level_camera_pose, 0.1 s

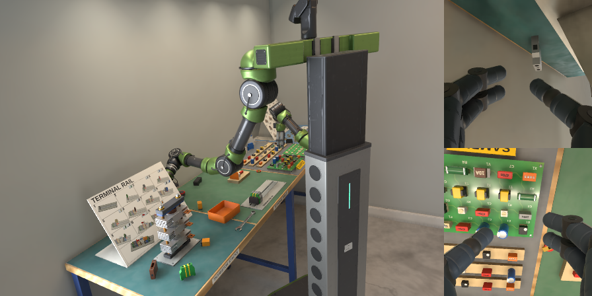R 303 620 1890, 0 100 -1, -36 -1 -93, 52, tips 0 -35 146, 12 34 147, -12 34 147. L -426 683 1480, -71 63 -32, 34 -8 -94, 25, tips 0 21 145, 12 -21 147, -12 -21 146. Base. Camera 779, -3 31 95, 99 10 0
R576655723500600499464499407052t500500500i500500500m500500500 L393671620429563468534492406025t500500500i500500500m500500500 B500500500

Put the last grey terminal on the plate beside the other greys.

L389673615434567465540492409025t500499500i500501500
